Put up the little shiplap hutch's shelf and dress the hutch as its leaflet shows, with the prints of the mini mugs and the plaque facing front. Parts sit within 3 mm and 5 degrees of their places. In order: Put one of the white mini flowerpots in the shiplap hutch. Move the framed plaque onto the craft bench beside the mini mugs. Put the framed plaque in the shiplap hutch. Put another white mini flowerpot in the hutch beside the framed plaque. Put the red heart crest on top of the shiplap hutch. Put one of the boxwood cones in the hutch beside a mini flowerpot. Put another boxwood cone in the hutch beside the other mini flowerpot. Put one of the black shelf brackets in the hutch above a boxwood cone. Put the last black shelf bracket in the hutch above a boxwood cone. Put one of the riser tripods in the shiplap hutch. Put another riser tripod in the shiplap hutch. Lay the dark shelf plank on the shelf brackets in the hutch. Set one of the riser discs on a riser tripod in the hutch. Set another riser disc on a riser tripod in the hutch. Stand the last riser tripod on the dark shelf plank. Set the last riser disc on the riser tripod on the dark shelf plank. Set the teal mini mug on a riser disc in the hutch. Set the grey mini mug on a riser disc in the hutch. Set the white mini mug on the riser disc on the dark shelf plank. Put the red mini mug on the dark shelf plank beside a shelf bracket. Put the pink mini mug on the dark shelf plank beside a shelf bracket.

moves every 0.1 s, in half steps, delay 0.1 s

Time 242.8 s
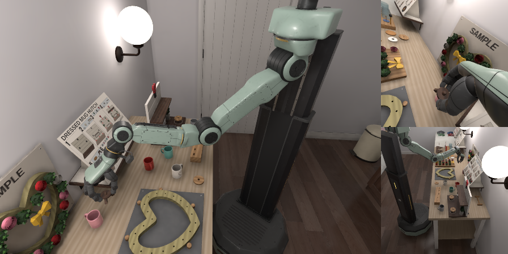C535 R414666376505599491414500449032t520529648i530580649m508581650r487552568e515628426

R500458500e500458500
R500460500e500460500
R502466501e500462500
R502476501e502466501
R500486500
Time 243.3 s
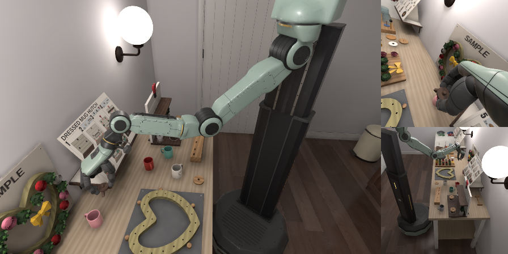C535 R414655376506599491414500449032t520529648i530580649m508581650r487552568e515615426

hold
hold
hold
hold
R502484501
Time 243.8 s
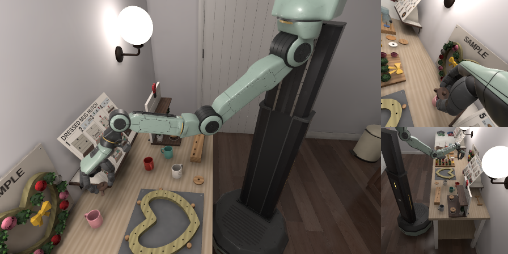C535 R414655376506599491414500449032t520529648i530580649m508581650r487552568e515615426

R505464502
R514444508
R524432515
R542432528
R558436542
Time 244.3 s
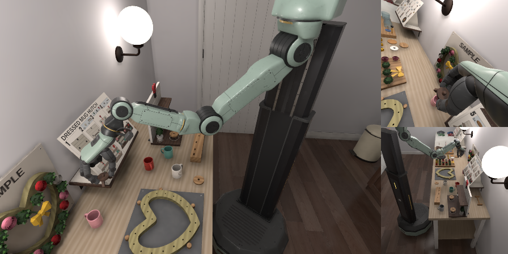C535 R420640380505599491414499449032t520529648i530580649m508581650r487552568e517617427

R563450550501512498500
R563464555501524498500t499512498i500494499
R566478563502532496500
R569486571502536496500
R567492579501536498500
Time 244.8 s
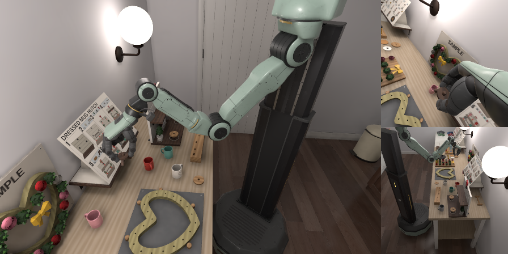C535 R438631396502599490405499470032t518529649i531580650m508581650r487552568e529629433

R566496583501534498500
R563502588500534496500
R558508590502532496500
R553512592502532496500t501513497i499496499m501494498
R547514594502532496500
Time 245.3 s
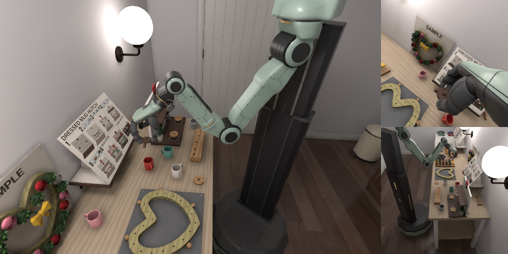C535 R455631420499599489400499502032t519529649i531579650m508581650r487552568e542639441

R541516598501530498500
R538518601501530498500
R533520601501530498500
R529522601501530498500
R524522603503530499500
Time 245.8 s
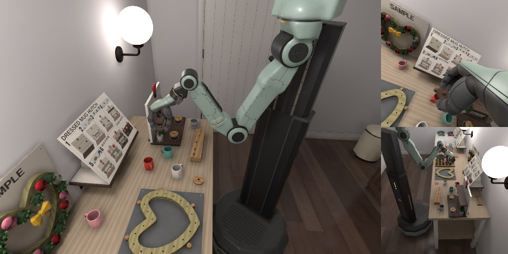C535 R464635445496599489404499528031t519530648i531579650m509582650r487552568e552644448

R519522603503530499500
R513524602501530498500
R509526605501528498500t502512498m499492498
R505524605503528499500
R499524603503530499500
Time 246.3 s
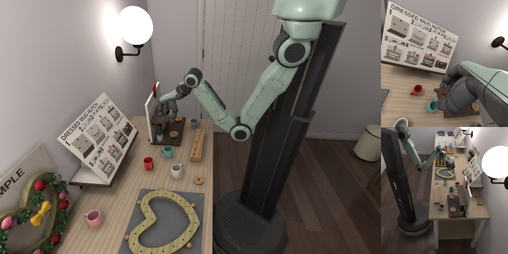C535 R468643477494599490417500556031t520530649i531579649m508582650r487552568e559647456

R495524603502530501500
R491526603502528501500
R487526602502528501500
R484526603502530501500
R480524603502532501500
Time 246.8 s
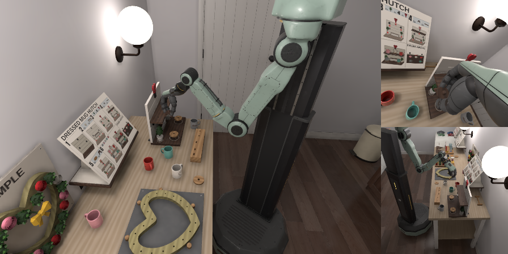C535 R466650505491599492435501576030t521531649i531579649m508582650r487552568e557645463

R476524601502532501500
R472524600504532502500t499511497m500492497
R469526598504532502500
R465526596502534501500
R462524595502536501500
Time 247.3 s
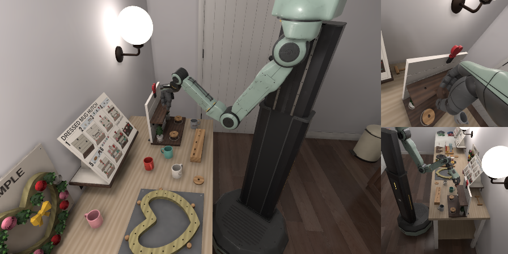C535 R458657533489599495462501592030t520530648i531579649m508582650r487552568e547639473

R460524589504526502500
R458524582504512502500
R464522569502504501500
R472520551
R482520529
